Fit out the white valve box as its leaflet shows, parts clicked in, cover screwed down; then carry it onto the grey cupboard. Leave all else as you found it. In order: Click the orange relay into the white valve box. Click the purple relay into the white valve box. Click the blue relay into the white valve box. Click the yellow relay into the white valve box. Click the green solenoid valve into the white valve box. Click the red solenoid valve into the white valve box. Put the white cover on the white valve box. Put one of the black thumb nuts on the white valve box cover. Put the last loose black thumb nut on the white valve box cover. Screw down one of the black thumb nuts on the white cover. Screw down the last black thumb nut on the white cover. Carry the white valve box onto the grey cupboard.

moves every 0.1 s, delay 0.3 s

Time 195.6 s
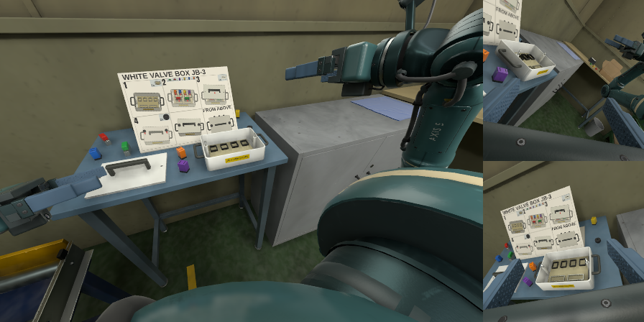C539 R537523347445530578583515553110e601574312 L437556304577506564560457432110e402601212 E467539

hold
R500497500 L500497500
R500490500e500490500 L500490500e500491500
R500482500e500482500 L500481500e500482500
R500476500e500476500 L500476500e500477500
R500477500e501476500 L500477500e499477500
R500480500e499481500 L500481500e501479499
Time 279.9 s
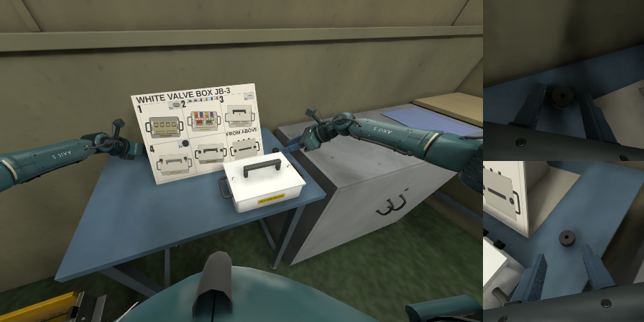C541 R547602384434567535547500588046e612549297 L402611390517567572597500477046e389550279 E493541

hold
L500500500500500500500
hold
hold
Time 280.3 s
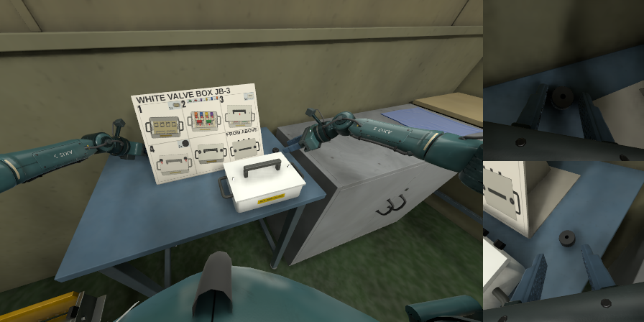C541 R547602384434567535547500588046e612549297 L402611390517568572597499477037e389550279 E493541

hold
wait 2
L499489500
L497476499
L495459499
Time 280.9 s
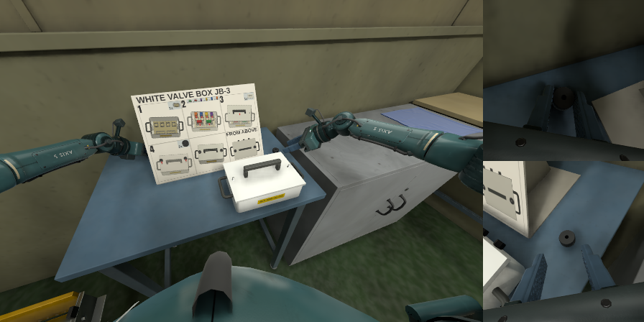C541 R547602384434567535547500588046e612549297 L402611390517567572597500477027e389550279 E493541

L493451496
L495448488e487470483
L501452478
L510464466500501500500
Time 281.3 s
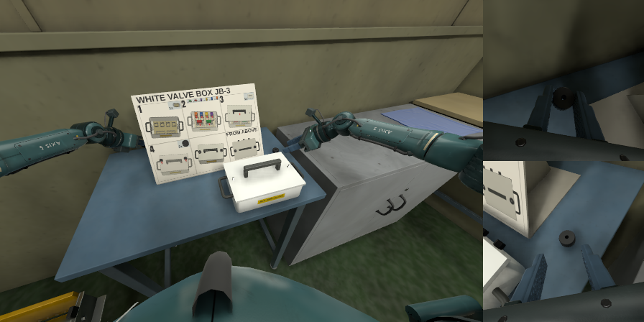C541 R547602384434567535547500588046e612549297 L400596389517567572597500477027e386542276 E493541

L518477456500503500500
L524488451500503499500
L528493451499503499500
L534497454499503500500
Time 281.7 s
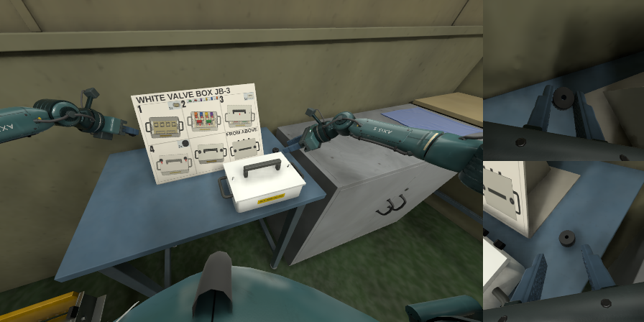C541 R547602384434567535547500588046e612549297 L402581379517567572597500477027e381533268 E493541

L539498458500504500500e492497477
L544499463500505500500
L548500467500505499500
L551502472499505500500
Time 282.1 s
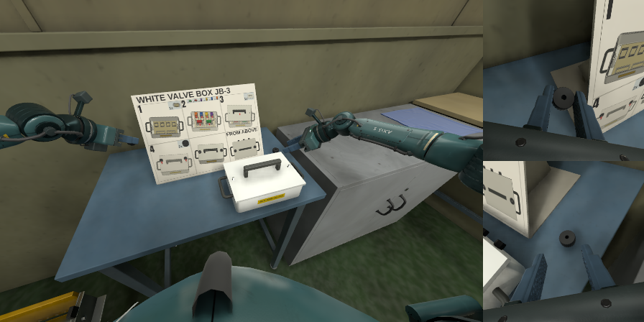C541 R547602384434567535547500588046e612549297 L415578359520567571596500473027e373531253 E493541

L552502475499506500500
L554503477500506500500e508493518
L554503479500505499500
L554503480500504500500
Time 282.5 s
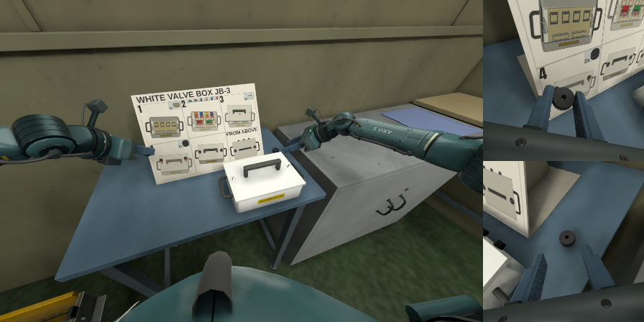C541 R547602384434567535547500588046e612549297 L435578345525567569594500466027e373530249 E493541

L554503480500503500500
L555504481500503499500e523494538
L555504482500503499500e529494541
L554504482500504500500e534495541
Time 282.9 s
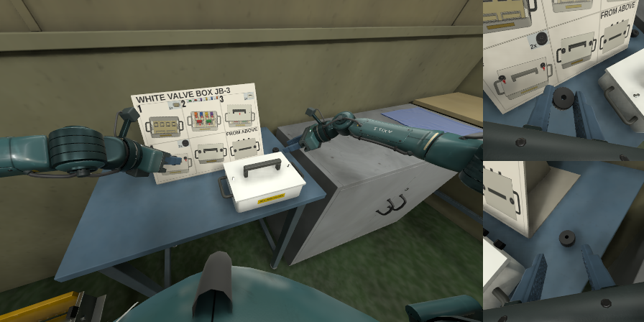C541 R547601384434567535547500588046e612549297 L460579335530567567591500459027e379527263 E493541

L552504482500504500500e537496539
L543504486
L532504489500502499500
L518503494
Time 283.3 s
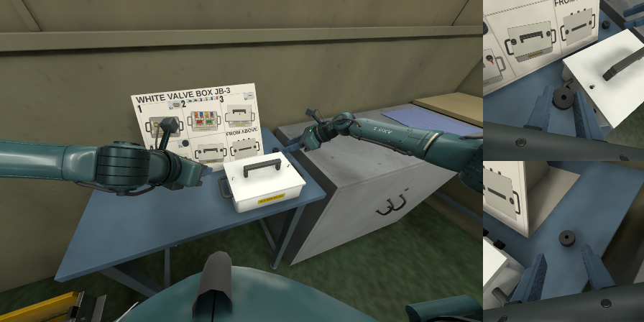C541 R547602384434567535547500588046e612549297 L483581327534567566589500455027e392525280 E493541

hold
hold
hold
L503504508
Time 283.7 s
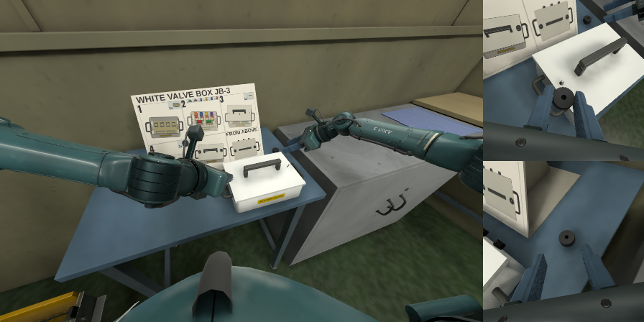C541 R547602384434567535547500588046e612549297 L492583324535567565588499453027e400526287 E493541

L508509516
L511512521500500501500
L511511521e515506511
L508510516e512505508
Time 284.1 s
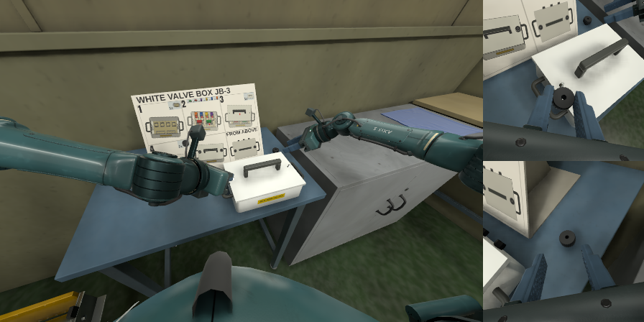C541 R547602384434567535547500588046e612549297 L493584327535567565588499453027e400526287 E493541

L504509509e505504504
L502508504e504506503
L501508501e502505502
L500508500
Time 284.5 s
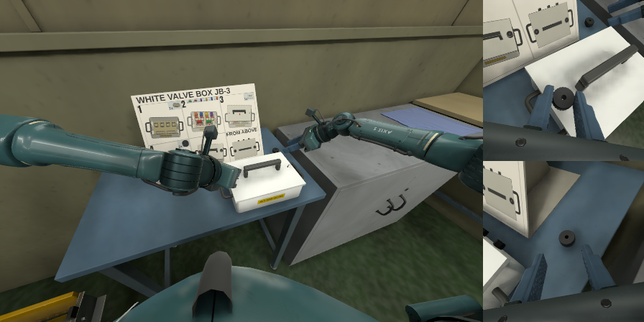C541 R547602384434567535547500588046e612549297 L497589334535568565588500453027e406529292 E493541

L499508500
L499507500
L499507500
L499504500
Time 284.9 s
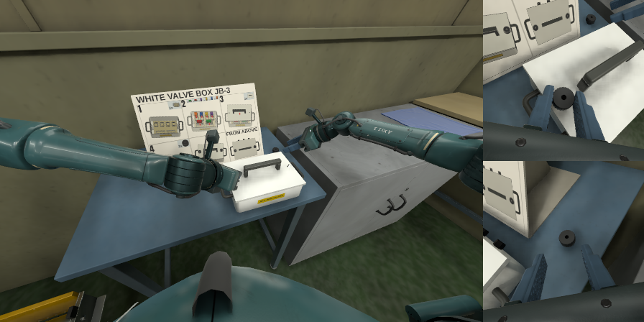C541 R547601384434567535547500588046e612549297 L497591335535567565588500453027e406531292 E493541

hold
hold
R494506505
R488511510
R484515513499499500500
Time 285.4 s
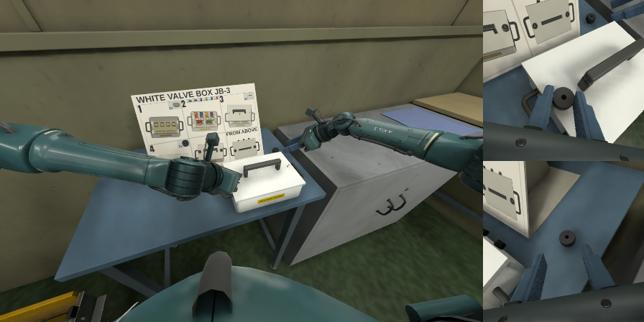C541 R547601384434567535547500588046e612549297 L497593335535567566588499453027e406533293 E493541

R484516513
R485516511
R486514509
R491509506
